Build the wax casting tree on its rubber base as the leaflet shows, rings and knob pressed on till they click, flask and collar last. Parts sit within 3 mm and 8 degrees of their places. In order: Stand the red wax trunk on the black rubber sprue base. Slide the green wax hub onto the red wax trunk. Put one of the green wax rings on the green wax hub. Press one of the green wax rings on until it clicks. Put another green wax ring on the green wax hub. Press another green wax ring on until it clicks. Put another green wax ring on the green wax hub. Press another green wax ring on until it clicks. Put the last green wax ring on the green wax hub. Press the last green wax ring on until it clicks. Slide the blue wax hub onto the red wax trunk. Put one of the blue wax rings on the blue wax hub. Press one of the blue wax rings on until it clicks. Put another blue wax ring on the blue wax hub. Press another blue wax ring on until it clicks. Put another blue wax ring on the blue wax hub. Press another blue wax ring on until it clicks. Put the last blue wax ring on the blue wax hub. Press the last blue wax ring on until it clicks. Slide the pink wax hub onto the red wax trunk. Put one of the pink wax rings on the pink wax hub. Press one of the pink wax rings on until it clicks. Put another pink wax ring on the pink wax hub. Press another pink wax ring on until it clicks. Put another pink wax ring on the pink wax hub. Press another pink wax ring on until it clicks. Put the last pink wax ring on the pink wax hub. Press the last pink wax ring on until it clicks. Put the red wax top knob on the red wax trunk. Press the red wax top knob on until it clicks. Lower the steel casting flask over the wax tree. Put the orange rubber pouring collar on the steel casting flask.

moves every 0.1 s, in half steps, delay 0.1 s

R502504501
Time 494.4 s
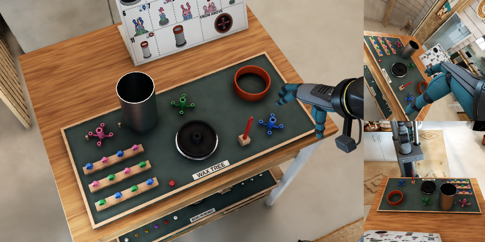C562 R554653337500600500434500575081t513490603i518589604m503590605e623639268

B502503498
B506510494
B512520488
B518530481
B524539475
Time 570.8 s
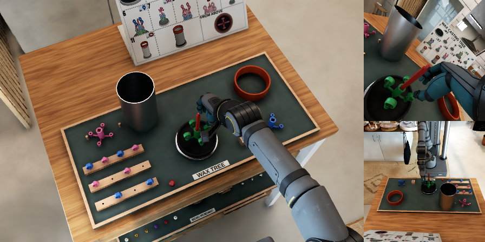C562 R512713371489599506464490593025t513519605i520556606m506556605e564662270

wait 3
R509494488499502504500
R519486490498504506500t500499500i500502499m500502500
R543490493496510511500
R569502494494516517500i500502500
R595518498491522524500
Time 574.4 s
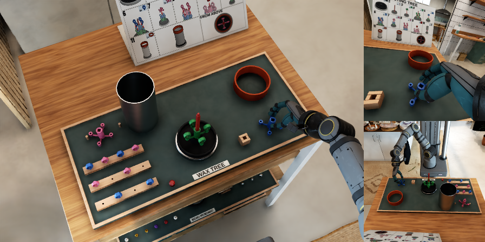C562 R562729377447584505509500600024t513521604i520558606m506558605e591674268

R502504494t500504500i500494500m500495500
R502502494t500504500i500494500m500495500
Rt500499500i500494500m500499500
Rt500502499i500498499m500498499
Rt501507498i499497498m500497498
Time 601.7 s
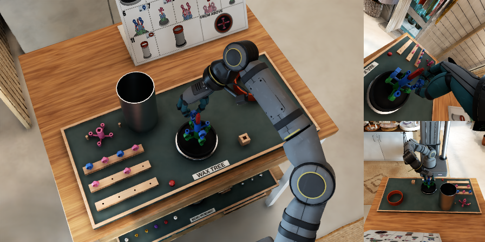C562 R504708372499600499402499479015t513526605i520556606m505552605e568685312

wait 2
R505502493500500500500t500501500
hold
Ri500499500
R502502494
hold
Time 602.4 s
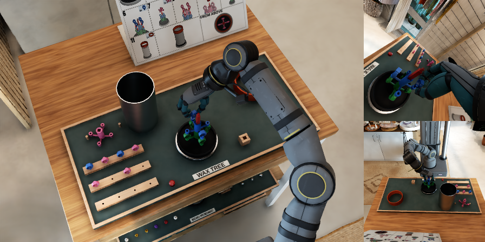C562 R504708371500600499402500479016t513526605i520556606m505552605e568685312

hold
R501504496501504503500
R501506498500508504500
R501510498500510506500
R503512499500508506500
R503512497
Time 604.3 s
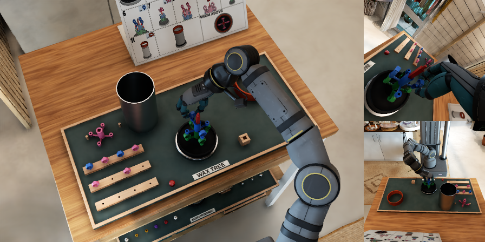C562 R503710372496600499401496483016t513526605i521556606m505552605e571685312

R502504494501498503500
R504506495t500501500
Rt500501500i500499500
Rt500499500i500501500
Rt500498500i500502500m500502500
Rt500497500i500503500m500503500
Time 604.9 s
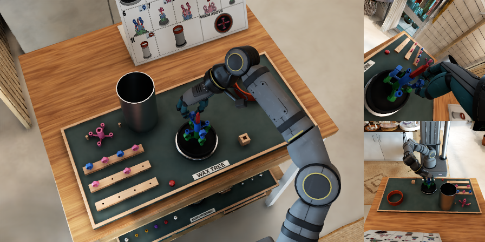C562 R503711372496600499402496483016t513526605i521556606m505552605e571685312

Rt500496500m500503500
Rt500498500i499500500
hold
Rm500501501
Ri500499500
R503496493
R503482493
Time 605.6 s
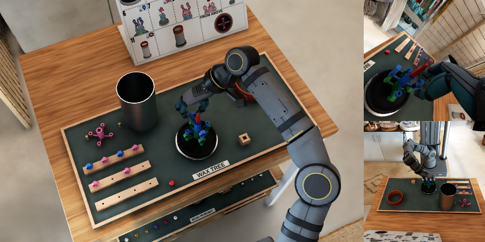C562 R503711372496600499402496482022t513522605i520557606m506556605e571685312

R501466492501500503500
R494462489499500508500
R486470486498500512500
R480486484496500516500
R482500485497502514500
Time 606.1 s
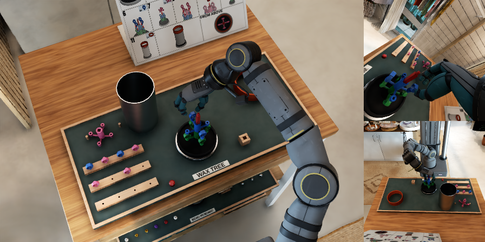C562 R502705371492600499402492482022t513522605i520557606m506557606e570685312

R490512487
R499518491
R502520494499500502500
R504524495
Rt501497500
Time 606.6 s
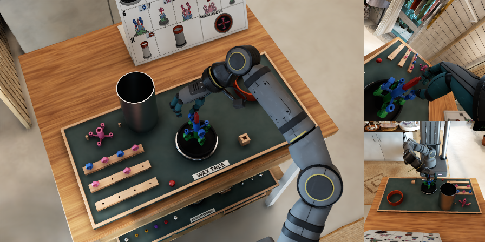C562 R499705370487599497402486483020t512524604i520557606m506557606e572685311

R503518497
R501508496t501493502
R501498496t501492502
R500486496t501491502
R502478494t501492502
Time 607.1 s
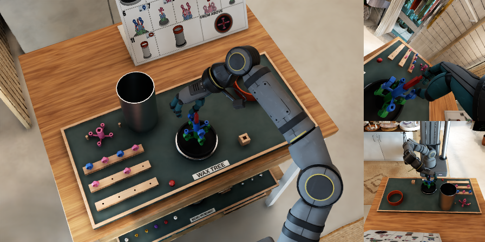C562 R499706370487599497402486483019t513525604i520557606m506557606e571686312

R503478493t500496501
R503488493t500502500
hold
Rt500504499
hold
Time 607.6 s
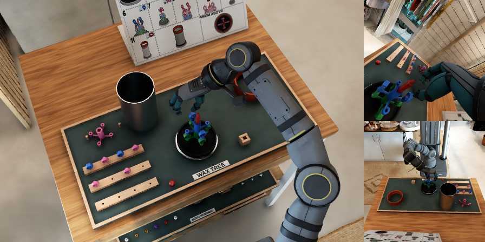C562 R499702370487599497402486483024t513520605i520557606m506557606e570685312

hold
hold
R498492493502504501500
R492484493502510501500t499501500i500498499m500499499
R474488490504522501500t500503499i500496499m500497499
R459502484506532500500t500501500i500499500m500499500
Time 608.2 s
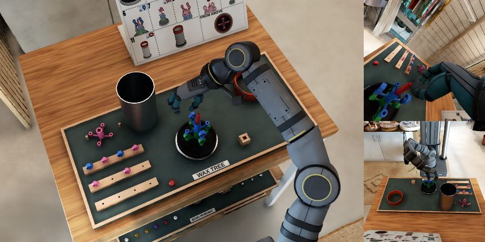C562 R498701370487599498402486486020t513523604i520556605m506556605e570684311

R448516480506542500500t500503500i500498500m500498500
R444524474508546501500t500508498i499496499m500496499
R444528472508548501500t500499500i500501500m500501500
R444528468509550499500
R445528466509550499500
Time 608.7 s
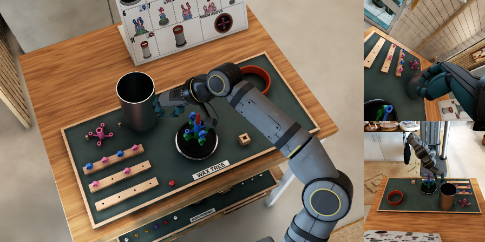C562 R486704366488599507402487516014t513527603i519553605m506554605e571677302

R447528465508550501500m500501500
R450528463508548501500
R451528462508548501500
R451526462507548498500
R451526462507550498500
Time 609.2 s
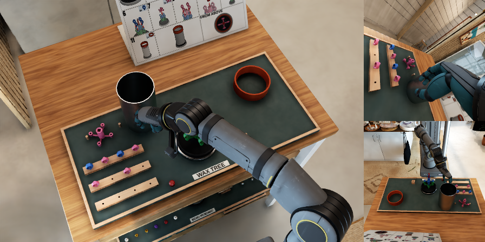C562 R474711360493599515414486549019t513523604i520555605m506555605e562665287

R451526466509550499500
R449524465511548500500
R448528467510546502500
R446532473511546500500e464524576
R447540477509548499500e459536600
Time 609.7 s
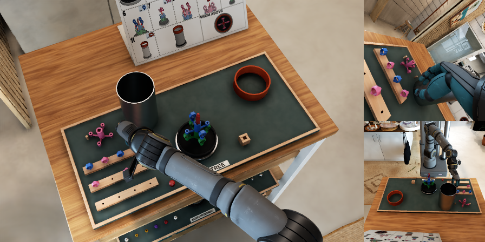C562 R462717355501598522436484575019t513523604i520555605m506555605e545661277

R451542483509546499500e458550621
R465540486508538501500e461556618
R478534491507528503500e471556602
R491520496e481544572
R499510497
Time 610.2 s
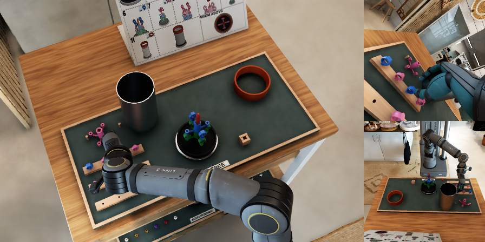C562 R453725352508596525460480589019t513523604i520555605m506555605e539668294

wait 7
R505498498
hold
hold
hold
R508514497e495520530
R510528495e498526540
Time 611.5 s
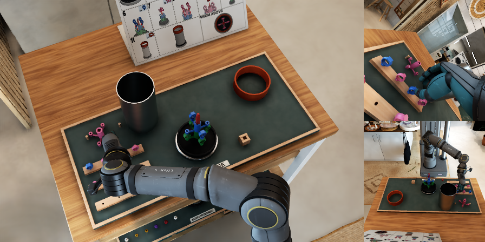C562 R452726352508596526461479590019t513523604i520555605m506555605e539670297

R510536495
R508532497t500502500i500497500m500498500
R503522497t500504500i500495500m500496500
Ri500495500m500496500
Rt500503500i500495500m500496500
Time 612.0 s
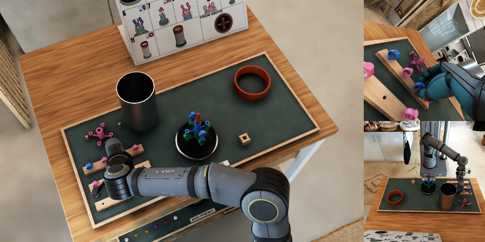C562 R453732352508596526461479590016t513525604i520553605m506554605e539672300

Rt500503500i500496500m500496500
R505500498m500496500
Rt500503500
Rt500501500i500498500m500499500
Rt500510497i499494498m499496498
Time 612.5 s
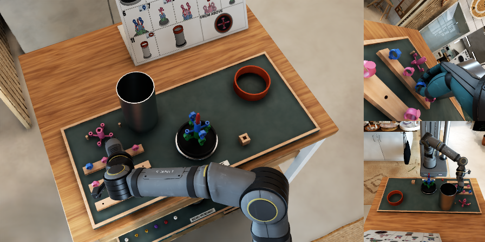C562 R453732352508596526461479590006t513529604i520548605m506548605e539672300

Rt499500500i500499500m499500500
Rt500505499i499498499m500497499
Rt501510497i499495498m500494498
R503496497t501512495i499493497m500494497
R503484497t501510496i499494498
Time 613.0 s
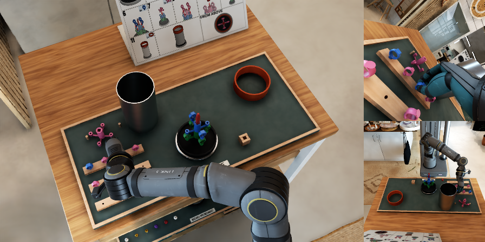C562 R453732352508596526461479590000t513533603i519545605m505546605e539672300

R507466498t501507498i499497499m500495498
R526452499t501505499i500498500m500496499
R549444500t501504499i500499500
R578440504t500502499i500499500m499497499
R600436507497500501500t500501499i500501500m499498499
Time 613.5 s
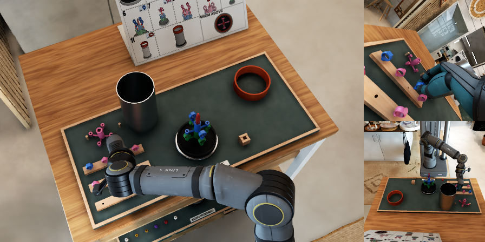C562 R456726352508596526461479590000t513533604i520543605m506546605e542669297

R616440510t499500500e577480457
R621448514m500499499e585494475
R621454519498500499500t500499500i500501500
R620456523m500501500
R617460524
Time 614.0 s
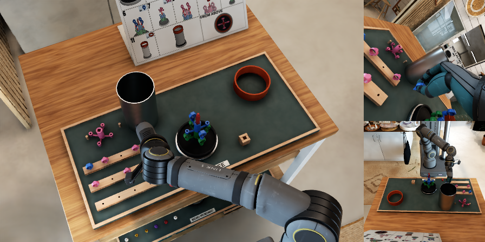C562 R477714355508596525461480590001t513532604i520545605m505545605e560665286

R609466523500500500500t500502500i500499500m500499500
R589478519t500506498i500498499m500498499
R564490512t500507498m500497499e532518510
R537500504t500505498i499497499
Rt500504499
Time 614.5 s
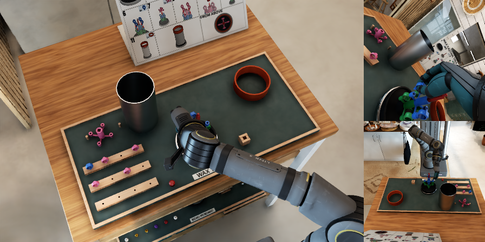C562 R498707361508596526460479589000t513533603i520544604m505546605e578670285

R508502497t501503499i500498500
Ri500499500
Rt501502499m500498499
Rt500501500i500501500m500499500
hold
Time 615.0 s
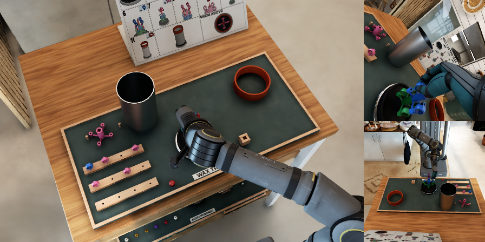C562 R500707361508596525460480590000t513532604i520544605m505546605e580671286

Rt500501500
hold
Rt500499500
hold
hold
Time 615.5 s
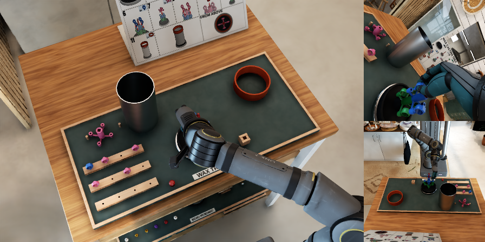C562 R500707361508596525461480590001t513532604i520545605m505546605e580671286

Rm500501500
R502504494
Rt500501500i500502500
Rt500502500i500501500
Rt500503499m500499499
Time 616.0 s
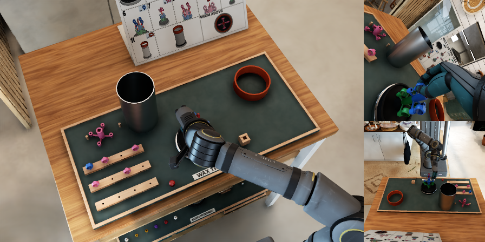C562 R500707361508596525461480590002t513531604i520545605m505546605e580671286

Rt500503499i500499500
Ri500497499m500498499
hold
R503504497499498502500t500503499m500497499
R503508497502492501500i500499500
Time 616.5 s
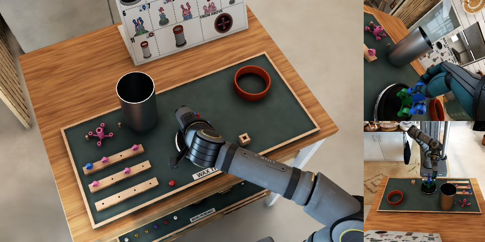C562 R500708361508596525461480590000t513532604i520544604m505546605e580671286

R503512497504490501500
R504514495
R502514494502496501500m500499500
R502514494t500502500
R501514496t500501500
